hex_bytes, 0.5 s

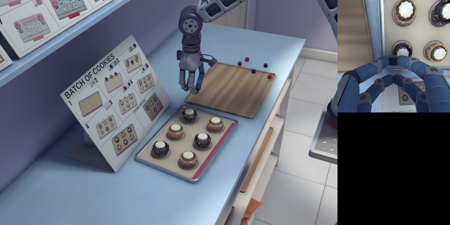R 47 756 1143, 0 100 0, -48 0 -88, 10, tips 18 -13 146, 18 13 146, -18 5 147, -18 -7 147. Camera 1743, -3 60 80, 100 5 0

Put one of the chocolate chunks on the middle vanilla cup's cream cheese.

74AD158AE804803859FFF800800800800800800800800800800800800
